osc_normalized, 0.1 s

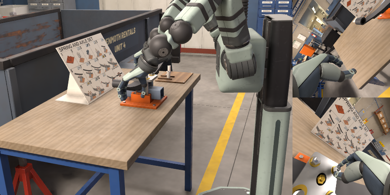R 476 -139 944, 3 -2 -100, 79 -61 4, 6, tips 11 27 104, 13 53 106, 5 38 53, -8 35 47. L 433 382 998, 0 -1 -100, -97 25 0, 40, tips 37 -22 103, 17 -75 105, 6 -75 107, -11 -74 102. Base. Camera 278 1467 1388, 10 -94 -34, -99 -10 -3

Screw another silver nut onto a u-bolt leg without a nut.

[-0.001, -0.004, 0.000, 0.000, 0.000, 0.000, 1.00, 0.000, 0.000, 0.000, 0.000, 0.000, 0.000, 0.000, 0.000, 0.000, 0.000, 0.000, 0.000, 0.000, -0.003, 0.001, 0.000, 0.000, 0.000, 0.01, 0.000, 0.000, 0.000, 0.000, 0.000, 0.000, 0.000, 0.000, 0.000, 0.000, 0.000, 0.000, 0.000, 0.000, 0.000]
